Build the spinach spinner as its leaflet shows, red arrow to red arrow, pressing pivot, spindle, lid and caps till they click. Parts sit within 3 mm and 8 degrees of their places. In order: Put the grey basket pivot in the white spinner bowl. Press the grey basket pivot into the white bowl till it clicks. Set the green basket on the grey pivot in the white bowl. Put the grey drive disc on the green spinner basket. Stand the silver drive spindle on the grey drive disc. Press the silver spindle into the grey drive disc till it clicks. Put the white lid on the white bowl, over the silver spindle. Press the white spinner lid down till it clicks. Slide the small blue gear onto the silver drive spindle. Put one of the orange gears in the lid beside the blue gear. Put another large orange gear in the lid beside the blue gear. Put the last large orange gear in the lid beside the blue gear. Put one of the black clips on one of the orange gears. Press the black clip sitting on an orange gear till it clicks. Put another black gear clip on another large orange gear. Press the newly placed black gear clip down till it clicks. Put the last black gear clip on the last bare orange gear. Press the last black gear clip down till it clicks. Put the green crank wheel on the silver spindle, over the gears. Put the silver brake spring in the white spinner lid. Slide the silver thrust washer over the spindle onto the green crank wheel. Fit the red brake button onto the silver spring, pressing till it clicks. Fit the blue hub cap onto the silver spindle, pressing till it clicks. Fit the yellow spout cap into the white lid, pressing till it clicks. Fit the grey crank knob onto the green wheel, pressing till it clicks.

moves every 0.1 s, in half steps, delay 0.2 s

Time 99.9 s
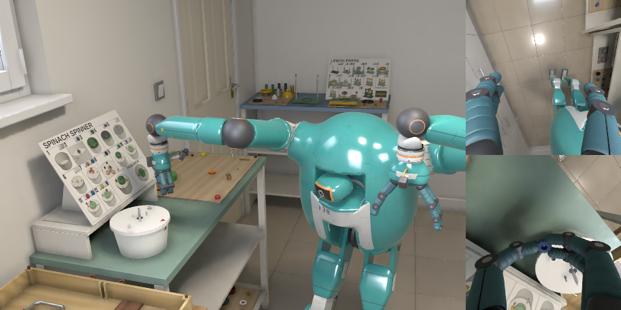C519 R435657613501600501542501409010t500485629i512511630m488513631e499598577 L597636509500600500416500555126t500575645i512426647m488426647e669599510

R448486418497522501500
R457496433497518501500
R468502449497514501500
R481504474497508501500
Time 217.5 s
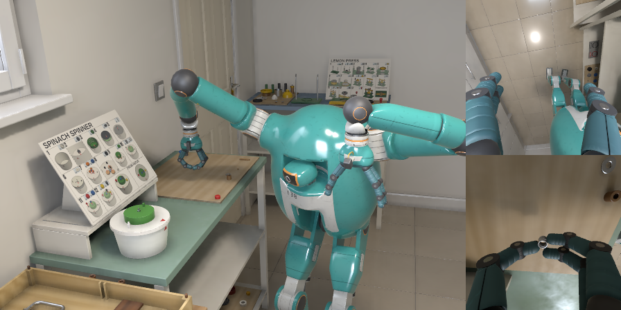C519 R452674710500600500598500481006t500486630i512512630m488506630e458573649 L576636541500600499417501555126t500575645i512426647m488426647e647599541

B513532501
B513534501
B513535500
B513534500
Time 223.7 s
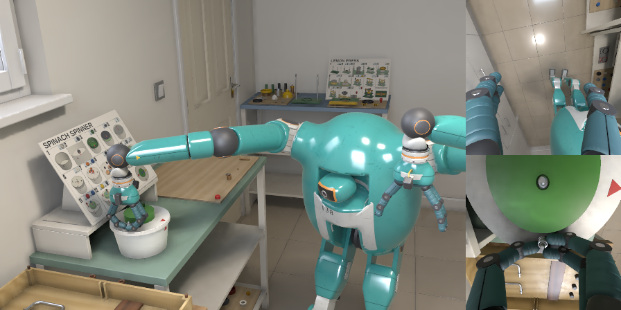C519 R415668572500600500597500477006t500486630i512513630m488506630e488606584 L600636508500600500416500555126t500575645i512426647m488426647e671599509

Rt500496500i500503500m500504500
hold
Rt500499500i500501500m500506501
Rt500501500i500499500
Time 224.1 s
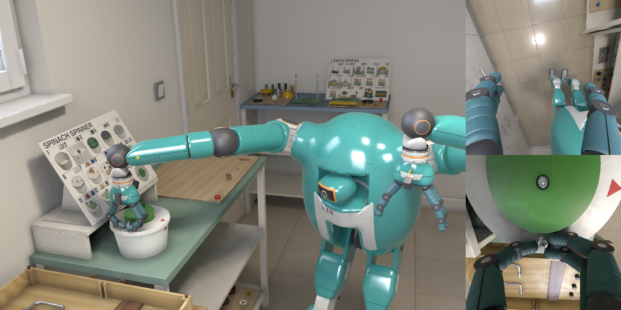C519 R415668572500600500597500477012t500483630i512515631m488509630e488606584 L600636508500600500416500555126t500575645i512426647m488426647e671599509

hold
Rm500502500
hold
hold
hold
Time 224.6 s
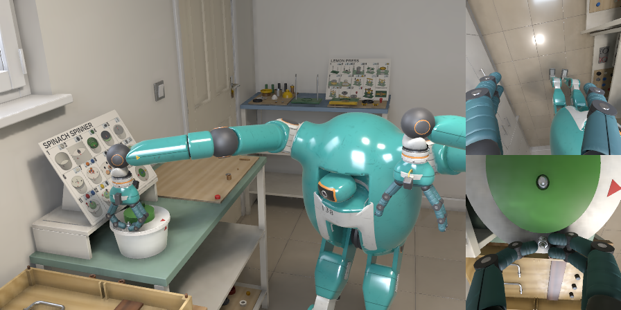C519 R415668572500600500597500477014t500484630i512515631m488514631e488606584 L600636508500600500416500555126t500575645i512426647m488426647e671599509

hold
R499500502
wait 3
R500476500t500493499i500508500m500508500
R504452506
R515446535t500494500e520452500
R527454569
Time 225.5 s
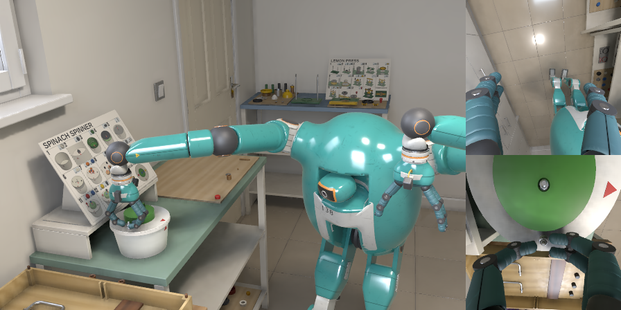C519 R415664572500600500597500477021t500480629i512518631m488518631e488605584 L600636508500600500416500555126t500575645i512426647m488426647e671599509

R536466588
R539480596
R540488598
R540492598
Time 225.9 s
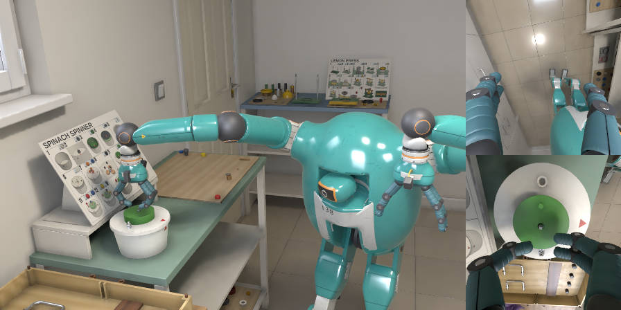C519 R421655587500600499597500477029t500476630i512522631m488522631e494594583 L600636508500600500416500555126t500575645i512426647m488426647e671599509

R542498599503500499500
R542502599e507472510
R543506597e504470517
R543508597503500499500
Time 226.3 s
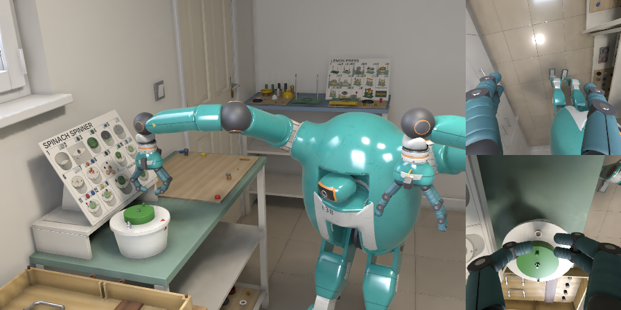C519 R428654606500600499597500477029t500476630i512522631m488522631e498587583 L600636508500600500416500555126t500575645i512426647m488426647e671599509

R544514598
R543514597
R543518597
R543522595
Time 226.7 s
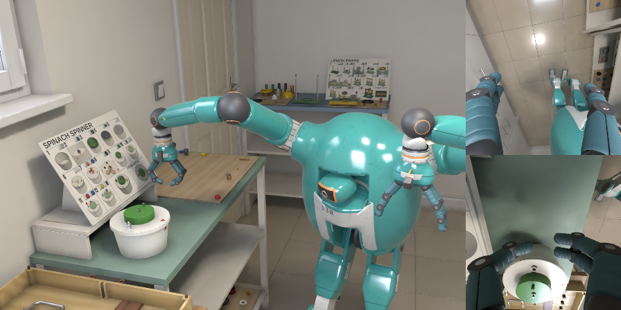C519 R439656630500600500597500477029t500476630i512522631m488522631e498582587 L600636508500600500416500555126t500575645i512426647m488426647e671599509

R544524594
R544524594503500499500e468484547
R544524594
R547526593501500498500
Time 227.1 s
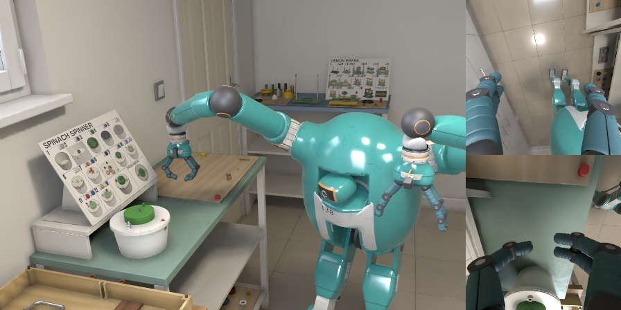C519 R448661651499600499597500477029t500476630i512522631m488522631e492578595 L600636508500600500416500555126t500575645i512426647m488426647e671599509

R547528593
R545530592
R545530592503500499500
R545528592
